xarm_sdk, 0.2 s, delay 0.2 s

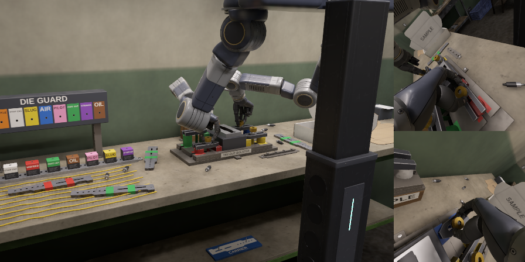R 560 -118 110, 0 0 -100, 49 -87 0, 23, tips 14 27 124, 23 65 125, 6 66 125, -10 42 56, -22 41 51. L 456 109 91, 0 0 -100, 28 96 0, 22, tips 16 -28 124, 25 -64 125, 6 -66 125, -10 -42 56, -22 -42 51. Base. Camera -778 804 518, 85 -45 -27, -46 -89 1
right.set_servo_cartesian([560.1, -117.6, 110.1, -179.8, -0.1, 29.7])
right.set_gripper_position(203)
right.move_thumb(14.4, 27.2, 123.8)
right.move_index(23.3, 64.5, 124.9)
right.move_middle(6.2, 65.7, 124.9)
right.move_ring(-9.9, 42.5, 56.0)
right.move_little(-21.6, 41.3, 50.9)
left.set_servo_cartesian([455.9, 108.6, 90.9, 179.8, -0.1, 163.9])
left.set_gripper_position(196)
left.move_thumb(16.0, -27.6, 124.0)
left.move_index(24.5, -63.7, 125.5)
left.move_middle(6.4, -65.7, 124.9)
left.move_ring(-10.3, -42.2, 56.1)
left.move_little(-21.9, -42.1, 50.8)
base.move(0.0, 0.0, 0.0)

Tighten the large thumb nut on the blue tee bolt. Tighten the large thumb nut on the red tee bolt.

right.set_servo_cartesian([561.0, -115.9, 111.1, -179.7, 0.0, -9.7])
right.set_gripper_position(73)
right.move_thumb(16.4, 40.2, 119.8)
right.move_index(23.3, 58.5, 122.9)
right.move_middle(6.2, 57.7, 121.9)
right.move_ring(-10.0, 42.8, 55.9)
right.move_little(-21.6, 42.3, 50.9)
left.set_servo_cartesian([457.2, 107.8, 91.8, 180.1, 0.0, 121.8])
left.set_gripper_position(63)
left.move_thumb(16.1, -47.8, 117.2)
left.move_index(22.5, -52.6, 122.4)
left.move_middle(5.8, -55.8, 121.8)
left.move_ring(-10.6, -42.5, 55.8)
left.move_little(-21.6, -42.2, 50.5)
